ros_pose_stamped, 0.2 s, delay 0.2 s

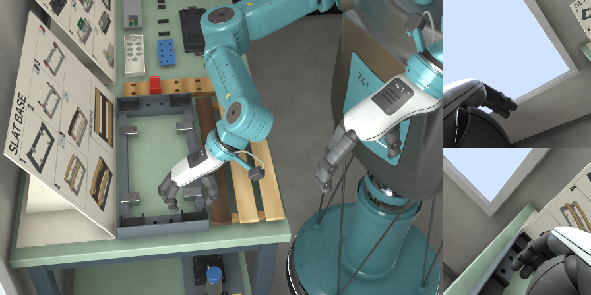R 587 11 66, 1 0 -100, 95 -30 1, 53, tips 14 13 124, 20 81 126, 3 81 125. L 469 290 397, 0 0 -100, -100 0 0, 96, tips 15 12 123, 21 -106 124, 4 -106 125. Base. Camera 876 658 961, -33 -61 -72, -89 46 2
right_pose: {position: {x: 0.5872, y: 0.0108, z: 0.0660}, orientation: {x: 0.807, y: 0.591, z: 0.003, w: 0.002}}
right_gripper: {position: 0.0534}
right_thumb: {thumb_x: 0.0142, thumb_y: 0.0128, thumb_z: 0.1242}
right_index: {index_x: 0.0204, index_y: 0.0812, index_z: 0.1256}
right_middle: {middle_x: 0.0033, middle_y: 0.0813, middle_z: 0.1253}
left_pose: {position: {x: 0.4685, y: 0.2899, z: 0.3968}, orientation: {x: 0.707, y: -0.707, z: 0.001, w: 0.001}}
left_gripper: {position: 0.0960}
left_thumb: {thumb_x: 0.0152, thumb_y: 0.0120, thumb_z: 0.1231}
left_index: {index_x: 0.0212, index_y: -0.1057, index_z: 0.1242}
left_middle: {middle_x: 0.0041, middle_y: -0.1062, middle_z: 0.1253}
base: {forward: 0.0000, left: 0.0000, turn_left: 0.000}

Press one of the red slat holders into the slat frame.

right_pose: {position: {x: 0.5667, y: -0.0778, z: 0.0835}, orientation: {x: 0.699, y: 0.715, z: 0.001, w: -0.001}}
right_gripper: {position: 0.0552}
right_thumb: {thumb_x: 0.0150, thumb_y: 0.0116, thumb_z: 0.1241}
right_index: {index_x: 0.0212, index_y: 0.0814, index_z: 0.1256}
right_middle: {middle_x: 0.0043, middle_y: 0.0817, middle_z: 0.1253}
left_pose: {position: {x: 0.4685, y: 0.2893, z: 0.3969}, orientation: {x: 0.707, y: -0.707, z: 0.001, w: 0.000}}
base: {forward: -0.0001, left: -0.0001, turn_left: 0.000}
